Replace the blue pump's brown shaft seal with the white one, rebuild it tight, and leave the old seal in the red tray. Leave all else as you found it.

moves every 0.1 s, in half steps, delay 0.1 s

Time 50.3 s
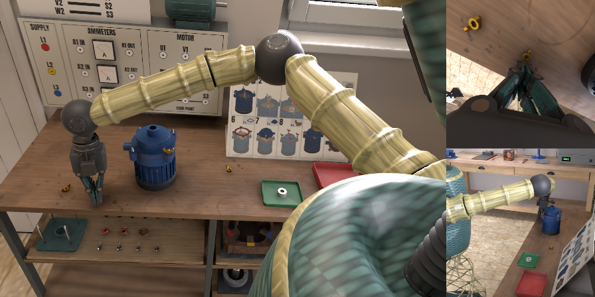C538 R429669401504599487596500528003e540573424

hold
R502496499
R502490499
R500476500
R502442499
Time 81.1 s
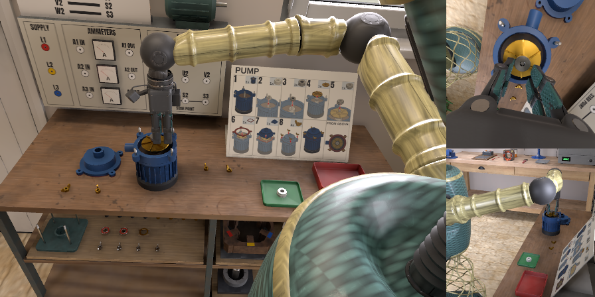C538 R472634429499600500490500600034e591562439

R408500483
R427500499
R478500518
R549498525
R591498515
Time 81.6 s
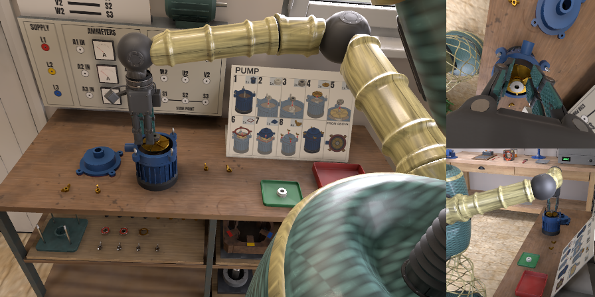C538 R459634428501600500490500600035e579562437

R571498497
R521498481
R451500475
R409500485e412508488
R428500501e431514491
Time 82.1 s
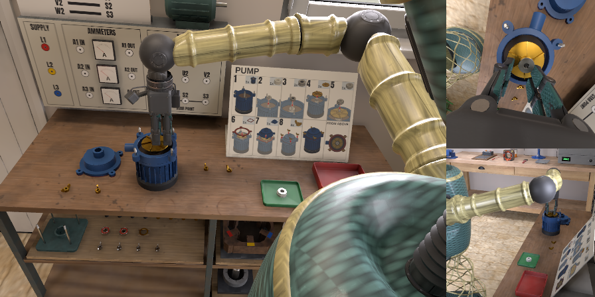C538 R468634427500600500491500600036e587561438

R478500518
R547498523
R591498515
R572498499
R522498480
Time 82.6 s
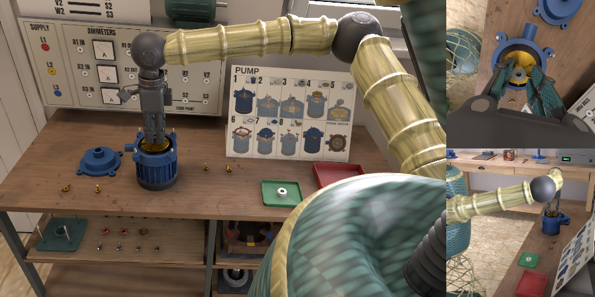C538 R468634429500600500490500600035e588562438

R453500474
R408500483
R428500501
R478500518
R542498522
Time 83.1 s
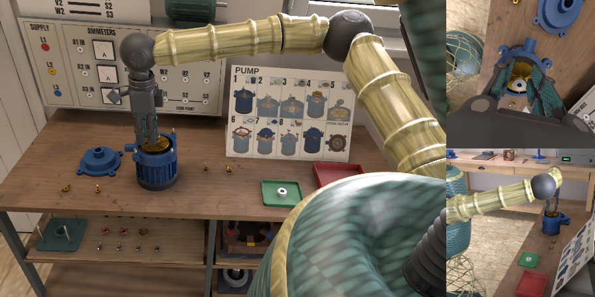C538 R459634427501600501490500600034e579561436

R577500513e578504514
R559498508
R523500506
R502500503
hold
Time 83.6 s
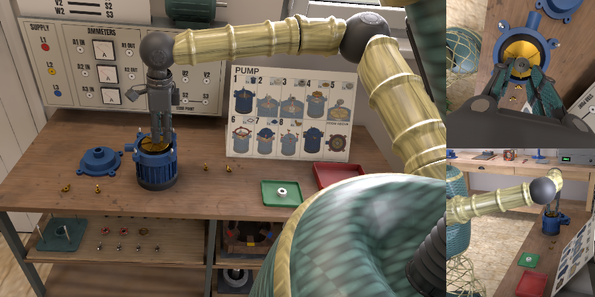C538 R470633429500600500490500599035e590562438

hold
R510500490
R508500480
R460498477
R412498485
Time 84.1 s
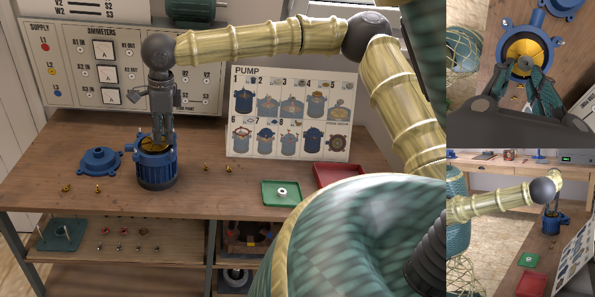C538 R472634428500600500490500600035e591561438

R422500500
R475498517
R549498525
R592500517
R571500497
